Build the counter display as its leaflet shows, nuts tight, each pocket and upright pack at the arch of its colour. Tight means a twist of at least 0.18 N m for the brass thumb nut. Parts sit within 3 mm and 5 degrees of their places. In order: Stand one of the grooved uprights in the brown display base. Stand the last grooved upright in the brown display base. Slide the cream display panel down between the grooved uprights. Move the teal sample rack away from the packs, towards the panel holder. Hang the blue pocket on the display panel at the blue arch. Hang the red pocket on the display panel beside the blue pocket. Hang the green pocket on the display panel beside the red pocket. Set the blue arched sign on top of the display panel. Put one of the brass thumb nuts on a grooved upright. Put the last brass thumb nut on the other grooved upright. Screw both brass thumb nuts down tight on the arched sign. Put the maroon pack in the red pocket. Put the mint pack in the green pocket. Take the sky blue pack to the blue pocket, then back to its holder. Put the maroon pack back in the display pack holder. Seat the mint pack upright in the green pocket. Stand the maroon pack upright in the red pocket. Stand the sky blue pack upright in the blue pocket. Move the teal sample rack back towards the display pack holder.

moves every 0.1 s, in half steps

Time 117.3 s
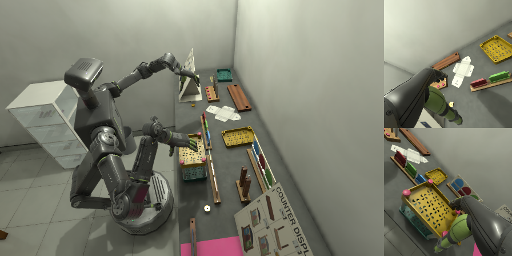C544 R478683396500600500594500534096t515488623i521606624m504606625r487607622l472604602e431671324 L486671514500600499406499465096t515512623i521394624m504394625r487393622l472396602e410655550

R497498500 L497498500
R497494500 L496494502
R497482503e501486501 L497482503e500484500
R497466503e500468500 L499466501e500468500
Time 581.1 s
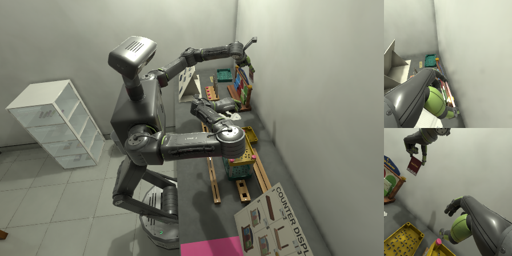C544 R544666442552583519578444528039t515520624i523574625m507574625r490540566l479539559e525626355 L581651525558581499509492401047t516496624i515412625m506455564r490458558l478459552e488629530

hold
hold
hold
hold
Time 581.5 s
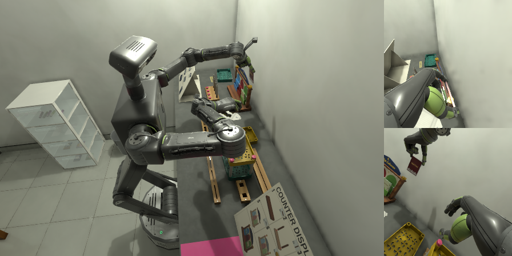C544 R545667443552583519578445529039t515520624i523574625m507574625r490540566l479539559e526626355 L582652526558582498509491401047t516496624i515412625m506455564r490458558l478459552e488629530

hold
L487504505
L478514515499500499500
L463524531498500496500
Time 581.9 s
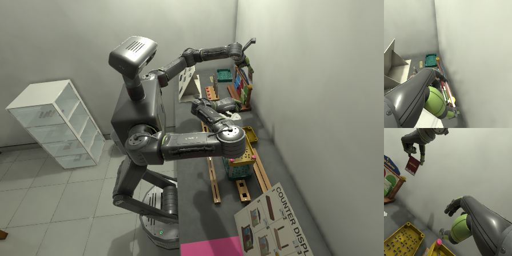C544 R545667443552583519578445528039t515520624i523574625m507574625r490540566l479539559e525626355 L580653528558581498509491401047t516496624i515412625m506455564r490458558l478459552e486630532

L447532541498500496500t499492500
L438540548498500496500
R497498497 L433544550496500496500
L433544550496500496500
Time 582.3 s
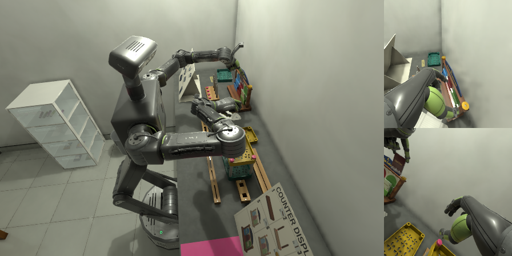C544 R544667443552583519578444528039t515520624i523574625m507574625r490540566l479539559e526626355 L567662538561579497509489401047t515496624i515412625m506455564r490458558l478459552e470635541

L436542550498500496500
L438544551498500496500
L443546551496500496500
L466548550496500496500
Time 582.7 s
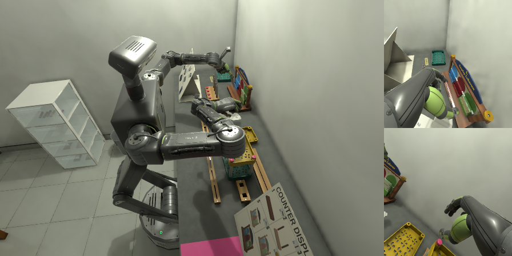C544 R544667443552583519578445528039t515520624i523574625m507574625r490540566l479539559e525626355 L554672550564577495509486401047t514496624i515412625m506455564r490458558l478459552e452638547

L494548550498500496500
L524552550498500496500
L542554548e531510494
L549554544500500497500
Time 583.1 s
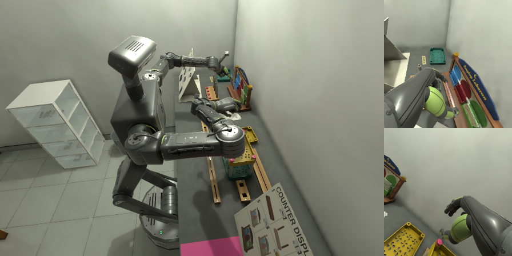C544 R544667443552583519578445528039t515520624i523574625m507574625r490540566l479539559e525626355 L557685561565575494508485402047t514496624i515412625m506455564r490458558l478459552e452640547

L546544541498500496500
L532534530
L520518519500498497500
L510506507
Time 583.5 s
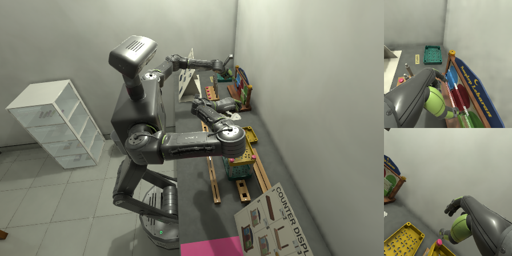C544 R545667443552583519578445528039t515520624i523574625m507574625r490540566l479539559e526626355 L565693569567574493508483402047t514496624i515412625m506455564r490458558l478459552e459643545

hold
L498496496
hold
L500496497
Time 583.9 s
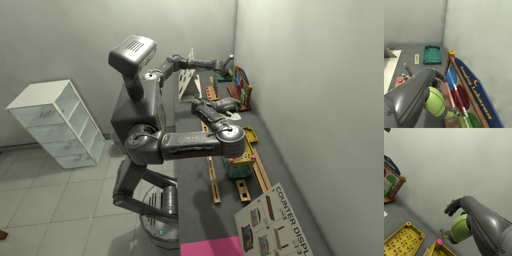C544 R544667443552583519578445528039t515520624i523574625m507574625r490540566l479539559e526626355 L566693569567574493508484402047t514496624i515412625m506455564r490458558l478459552e460643545

L508498500496500499500
L517498502493500499500t501491501
L520502502493500499500
L518504501493500499500
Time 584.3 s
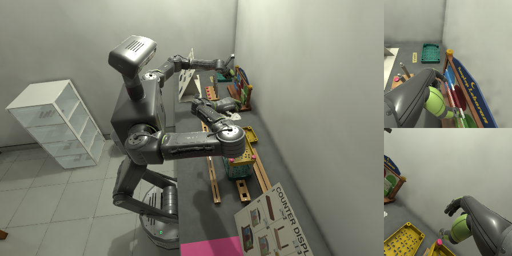C544 R544667443552583519578445528039t515520624i523574625m507574625r490540566l479539559e526626355 L569694569568573490508479402047t515496624i515412625m506455564r490458558l478459552e463644544

L511508500
L504510498
L499508501
L496504504
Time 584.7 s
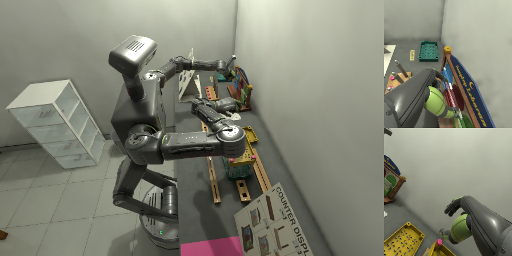C544 R545667443552583519578445528039t515520624i523574625m507574625r490540566l479539559e526626355 L571696570568572489508478403047t515496625i515412625m506455564r490458558l478459552e465645543

L496500504
L496498504
hold
hold
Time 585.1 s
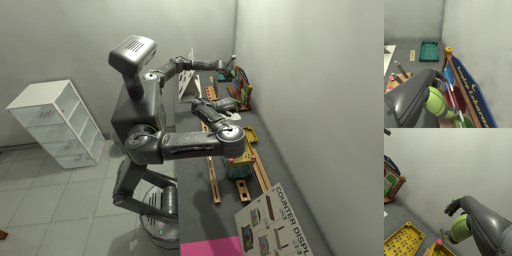C544 R544667443552583519578445528039t515520624i523574625m507574625r490540566l479539559e526626355 L571697571568573489508478403047t515496625i515412625m506455564r490458558l478459552e465645543

L499496499
hold
hold
L497496497503500500500
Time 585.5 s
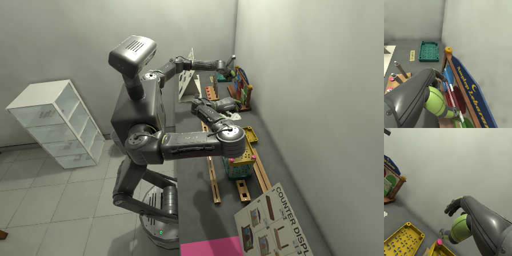C544 R544667443552583519578445528039t515520624i523574625m507574625r490540566l479539559e526626355 L571697572568573489508478403047t515496625i515412625m506455564r490458558l478459552e465645543

L497498497507500498500
L497500494510500498500
L498502490510500498500
L498502490510498501500
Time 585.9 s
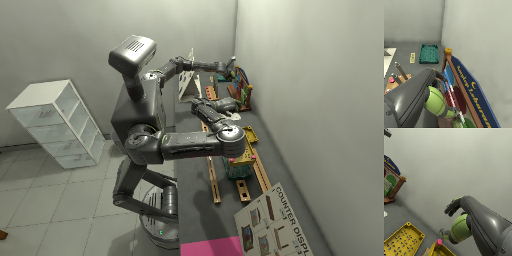C544 R544667443552583519578445528039t515520624i523574625m507574625r490540566l479539559e526626355 L571697571569573493508484402047t515496625i515412625m506455564r490458558l478459552e465646543

L500502489510498501500
L500502489510496501500
L500502489510496501500
L500502486510498501500
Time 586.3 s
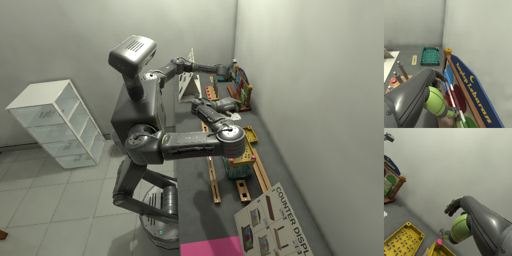C544 R544667443552583519578445528039t515520624i523574625m507574625r490540566l479539559e526626355 L571699569568574500510491401047t515496625i515412625m506455564r490458558l478459552e466647542

L500502486510498501500e513498495
L500502489510498501500
L501498490507498501500
L498498493504500501500
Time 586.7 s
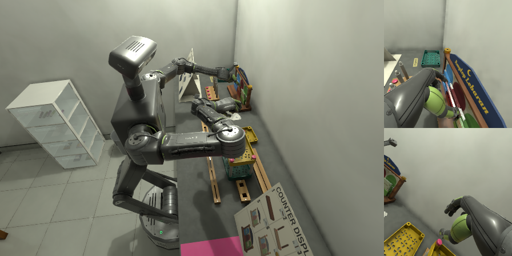C544 R544667443552583519578445528039t515520624i523574625m507574625r490540566l479539559e525626355 L572700567567574506512498401047t515496625i515412625m506455564r490458558l478459552e468647541

L498498496
hold
hold
L500502497500498503500
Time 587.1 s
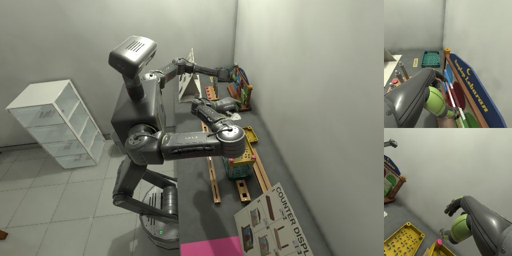C544 R544667443552583519578445528039t515520624i523574625m507574625r490540566l479539559e525626355 L572700567567574506511498401047t515496625i515412625m506455564r490458558l478459552e468647541

L504508496502498507500
L508510497500498511500
L511510500499500516500
L514508500499500518500
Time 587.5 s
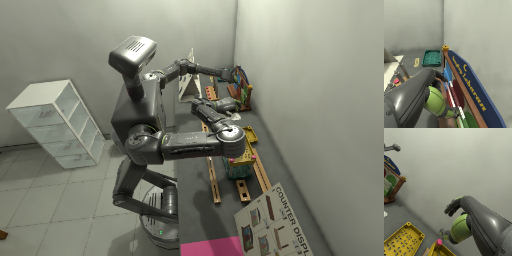C544 R544667443552583519578445528039t515520624i523574625m507574625r490540566l479539559e525626355 L573703567560580507513499401047t515496625i515412625m506455564r490458558l478459552e473648539

L514506500498500520500
L511502500498500520500
L510500498499500518500
L510500498500500514500
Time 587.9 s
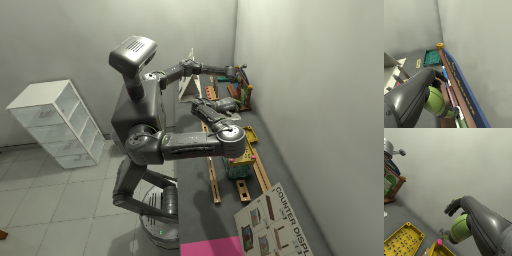C544 R545667443552583519578445528039t515520624i523574625m507574625r490540566l479539559e526626355 L576705568548588506513499401047t515496625i515412625m506455564r490458558l478459552e481648534

L507500498500500511500
L501502499
L499502499
L496502499
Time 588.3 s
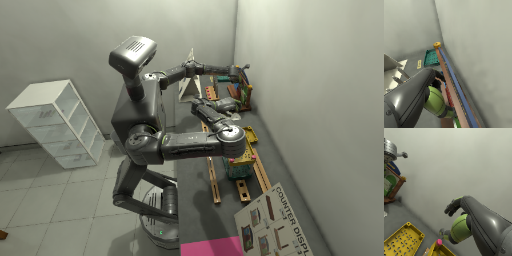C544 R544667443552583519578445528039t515520624i523574625m507574625r490540566l479539559e526626355 L577706568543590505513500401047t515496625i515412625m506455564r490458558l478459552e484648531

L494500497500500497500
L494500497
L496500496501500496500
hold
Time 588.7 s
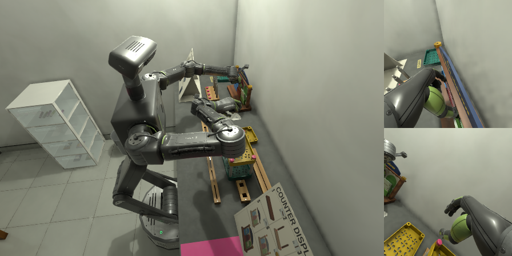C544 R544667443552583519578445528039t515520624i523574625m507574625r490540566l479539559e526626355 L576706568545589506513500401047t515496625i515412625m506455564r490458558l478459552e483648533

L497498497500500497500
L497498497
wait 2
Lt500494500i501506501
L497498500t500498500i500502500
Lt500501500i500499500
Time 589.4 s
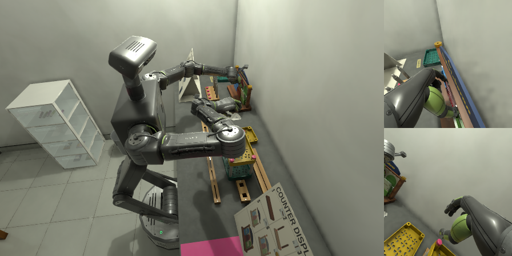C544 R544667443552583519578445528039t515520624i523574625m507574625r490540566l479539559e526626355 L576706568546589505513500401047t515496625i515411625m506455564r490458558l478459552e482648533

L496498499t500503500i500497500
L496496499
L496492499i500498500
L496490496i500498500m500500502r500500501l500500501
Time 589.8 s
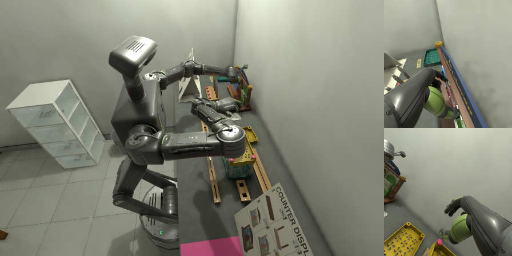C544 R545667443552583519578445528039t515520624i523574625m507574625r490540566l479539559e526626355 L576707568546589505513500401051t515498625i515408625m506455564r490458558l478459552e482648533

L496488496t500499500m500501504r500500502
L496490496i500499500m500501505r500501504l501502503
L494490497t499500500m500500505r500501505l501502503
L494490497t500501500m500500505r500501505l501502503
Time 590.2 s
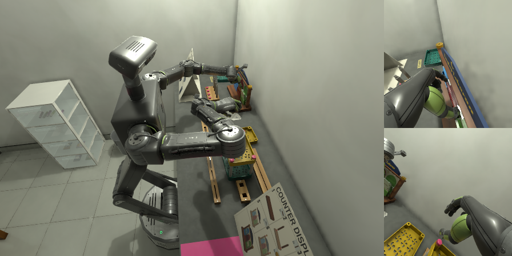C544 R544667443552583519578445528039t515520624i523574625m507574625r490540566l479539559e526626355 L575705568546589506513500401051t515498625i515407625m506456569r490459561l479461555e481648534

L494488497m500500504r500501504l500500502
L489484497m500500503r500500502l500500502
L482478496m500500502r500500502
L474468495i500501500l500500502
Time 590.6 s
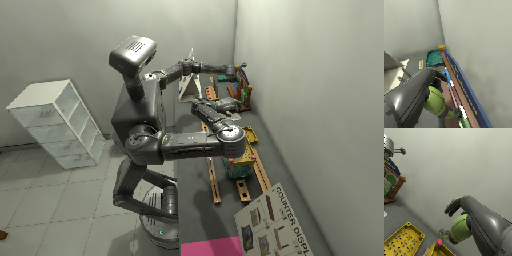C544 R545667443552583519578445528039t515520624i523574625m507574625r490540566l479539559e526626355 L573702568546589506513500401052t515499625i515407625m506456574r490460565l479461558e478646536

L467460494
L467450494e467476521
L472446495t500505500i500495500e474474516
L483452495
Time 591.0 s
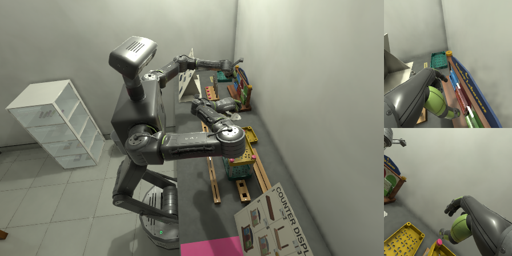C544 R544667443552583519578445529039t515520624i523574625m507574625r490540566l479539559e525626355 L567693567546588506513500401053t515500625i515407625m506456574r490460566l478461559e472642540

L493464496
L497480497500500500500t500501500
hold
hold
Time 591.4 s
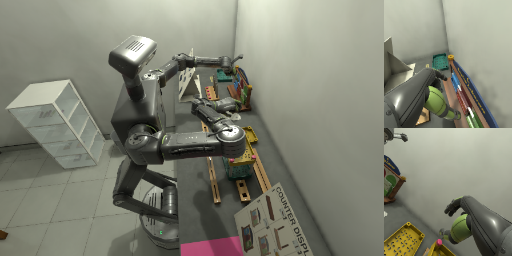C544 R545667443552583519578445528039t515520624i523574625m507574625r490540566l479539559e526626355 L566688567546588506513500401059t515504625i515403625m506456574r490460566l478461559e471640541

hold
B498499500
B494495500
B487489500
B479484499
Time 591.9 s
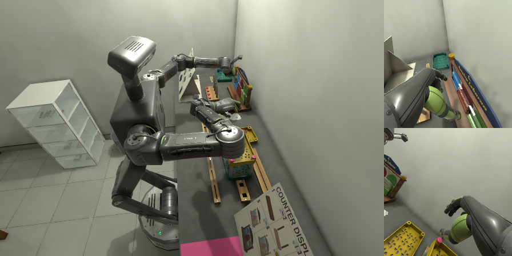C544 R543667441552583518578445529039t515520624i523574625m507574625r490540566l479539559e523626353 L564689565546589505513499401059t515504625i515403625m506456574r490460566l478461559e468640539

B472479499
B466474499
B461470499
B456466499
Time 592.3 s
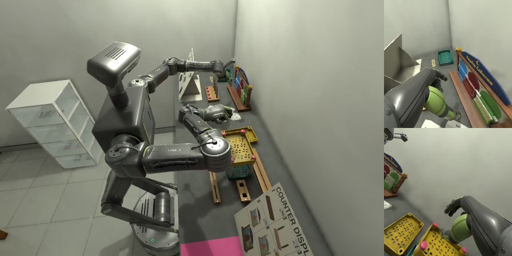C544 R529667428552583519578444528039t515520624i523574625m507574625r490540566l479539559e509626340 L551688551546588505513499401059t515504625i515403625m506456574r490460566l478461559e455640526

B453463499
B449460498
B446459498
B445458498
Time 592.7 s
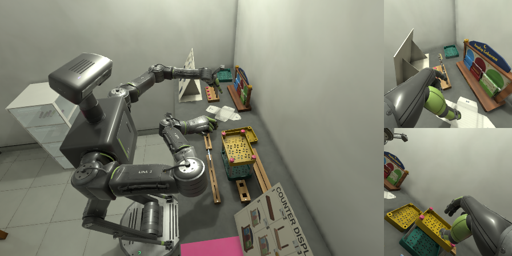C544 R509667408552583518578445528039t515520624i523574625m507574625r490540566l479539559e489626321 L531688532546588505512500401059t515504625i515403625m506456574r490460566l478461559e435640507

B445458498
B446458498
B448460499
B450462499
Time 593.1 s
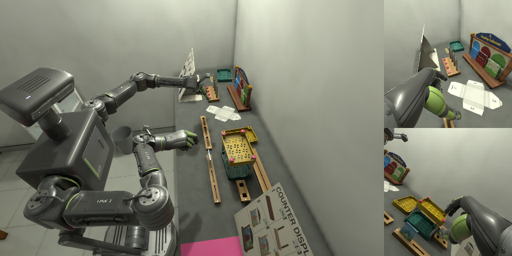C544 R486667387553583518578444527039t515520624i523574625m507574625r490540566l479539559e466626300 L510688511547588505511500401059t515504625i515403625m506456574r490460566l478461559e414640487

B453464499
B458468498
B463472499
B469476499
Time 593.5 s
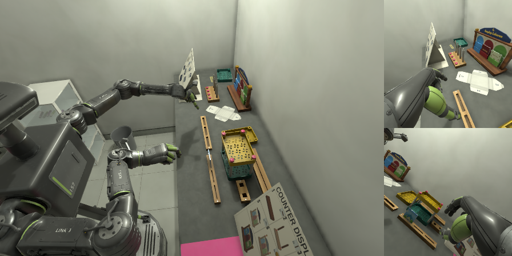C544 R468667371553583518579444527039t515520624i523574625m507574625r490540566l479539559e448626284 L492688494547588505511500401059t515504625i515403625m506456574r490460566l478461559e397640470

B475480499
B482486499
B489491500
hold
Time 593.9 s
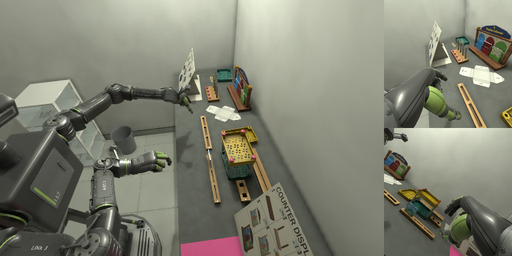C544 R460667363553583518579444527039t515520624i523574625m507574625r490540566l479539559e440626276 L485688486547588505511500401059t515504625i515403625m506456574r490460566l478461559e389640463

hold
hold
hold
hold
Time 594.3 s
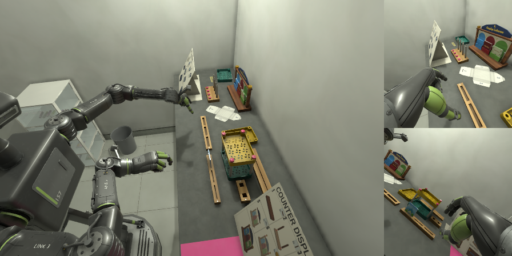C544 R461667364552583518579445527039t515520624i523574625m507574625r490540566l479539559e440626276 L486689487546589504511499401059t515504625i515403625m506456574r490460566l478461559e389640463

hold
hold
hold
hold
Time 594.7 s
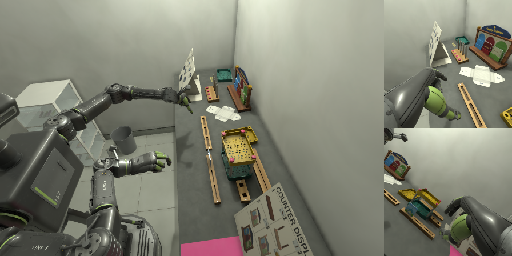C544 R461667363553583518579444527039t515520624i523574625m507574625r490540566l479539559e440626276 L485688487546588505511500401059t515504625i515403625m506456574r490460566l478461559e389640463

hold
L501500484
L506502467
L517506444
